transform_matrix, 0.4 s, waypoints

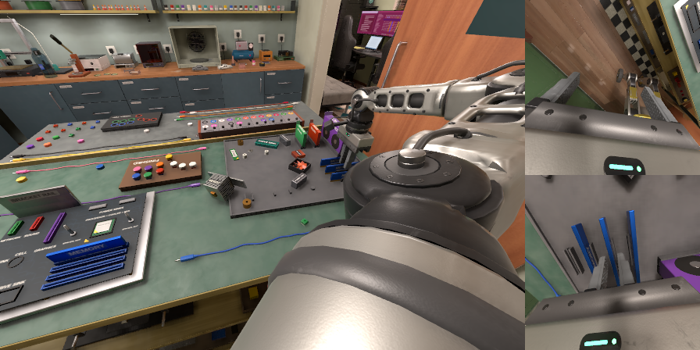R 163 -663 51, 0 0 -100, 73 -69 0, 19. L 380 384 317, 0 0 -100, 0 -100 0, 110. Base. Head -55 40. Camera 89 -70 437, 44 -63 -64, -82 -57 0
right matrix: 0.686 0.728 0.000 0.163 0.728 -0.686 0.003 -0.663 0.002 -0.003 -1.000 0.051; gripper: 0.019
left matrix: 1.000 0.001 0.000 0.380 0.001 -1.000 -0.001 0.384 0.000 0.001 -1.000 0.317; gripper: 0.110
base: 0.000 0.000 0.000
head: -0.959 0.697

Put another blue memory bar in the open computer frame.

right matrix: 0.686 0.727 0.001 0.163 0.727 -0.686 0.003 -0.663 0.003 -0.001 -1.000 0.042
left matrix: 1.000 0.001 0.000 0.380 0.001 -1.000 -0.001 0.385 0.000 0.001 -1.000 0.317
